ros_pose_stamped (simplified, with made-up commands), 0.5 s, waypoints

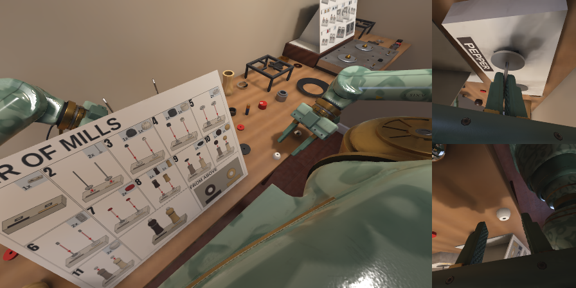R 226 -402 43, 9 60 -79, -99 14 -1, 49. L 546 -31 75, -18 -62 -76, 96 -29 1, 5. Base. Head -39 53. Camera 147 -47 428, 47 -38 -80, -63 -78 0
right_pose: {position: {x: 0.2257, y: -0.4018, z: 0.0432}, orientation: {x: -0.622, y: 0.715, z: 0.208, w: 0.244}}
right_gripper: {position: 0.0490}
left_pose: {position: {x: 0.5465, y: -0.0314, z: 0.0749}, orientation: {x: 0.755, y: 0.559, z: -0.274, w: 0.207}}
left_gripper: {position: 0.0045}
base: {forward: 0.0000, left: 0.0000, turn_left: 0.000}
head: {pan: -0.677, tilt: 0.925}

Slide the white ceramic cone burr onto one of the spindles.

right_pose: {position: {x: 0.2298, y: -0.3786, z: 0.0224}, orientation: {x: -0.621, y: 0.715, z: 0.208, w: 0.244}}
right_gripper: {position: 0.0380}
left_pose: {position: {x: 0.5462, y: -0.0312, z: 0.0701}, orientation: {x: 0.755, y: 0.560, z: -0.273, w: 0.207}}
left_gripper: {position: 0.0001}
base: {forward: 0.0000, left: -0.0002, turn_left: 0.000}
